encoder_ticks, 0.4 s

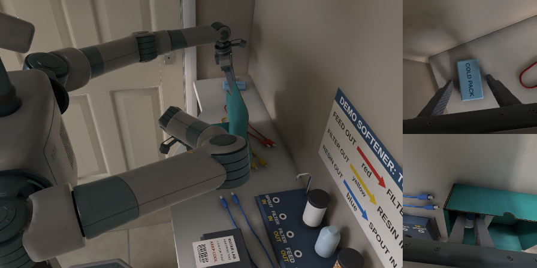R joints 88 -13 -113 97 -125 82 -60, 540 188 48, 54 0 -84, 0 100 0, 20. L joints 63 52 -55 38 77 -72 -32, 712 676 16, 25 -6 -97, -22 -98 0, 85. Torso joints 758. Base. Camera 344 -628 978, 12 72 -68, 98 -17 0
3054,1903,761,3156,624,2980,1360,20,2766,2635,1420,2485,2929,1226,1690,85,758,0,0,2048

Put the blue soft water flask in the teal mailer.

3024,1928,793,3097,724,2921,1255,17,2766,2635,1420,2485,2928,1226,1690,85,758,0,0,2048
